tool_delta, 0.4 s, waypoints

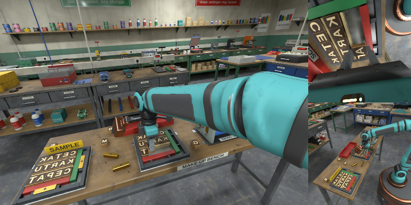R -38 437 479, 0 100 0, 28 0 -96, 41. Camera 498, -2 43 90, 100 5 0

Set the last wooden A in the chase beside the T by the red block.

R498499518500500500492
